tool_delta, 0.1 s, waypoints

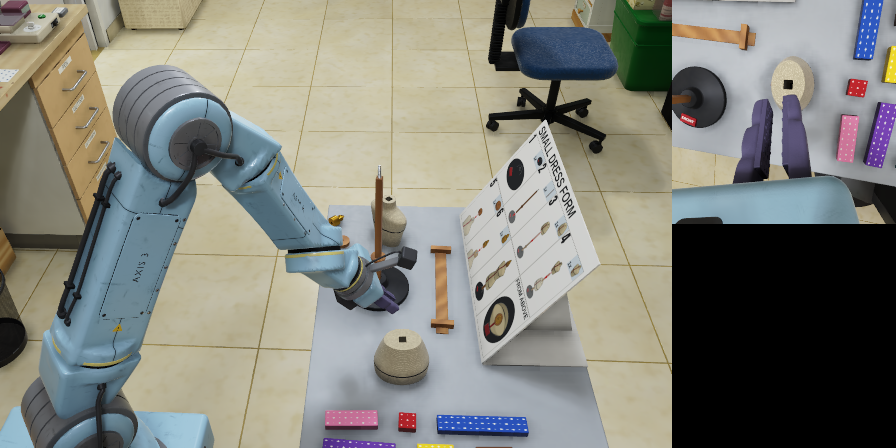R 63 781 690, 60 79 14, 22 1 -98, 10. Base. Camera 971, -2 66 75, 100 3 0

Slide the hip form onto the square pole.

R476524519482501521534
